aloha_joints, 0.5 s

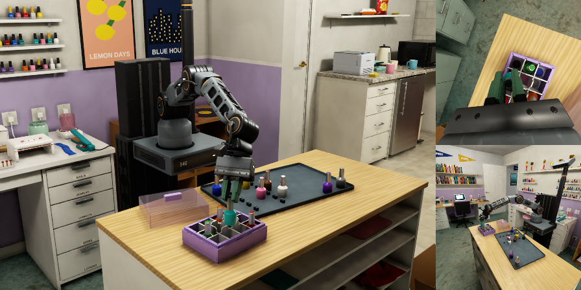R joints 17 57 55 -33 45 -119, 696 -273 157, 30 -50 -82, -86 -51 0, 15. Torso joints 577. Base. Camera 1461 -971 622, -72 62 -30, 65 76 0
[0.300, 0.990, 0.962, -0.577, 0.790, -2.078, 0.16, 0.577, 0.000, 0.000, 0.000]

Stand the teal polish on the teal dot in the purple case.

[0.305, 1.003, 0.958, -0.572, 0.768, -2.098, 0.00, 0.577, 0.000, 0.000, 0.000]
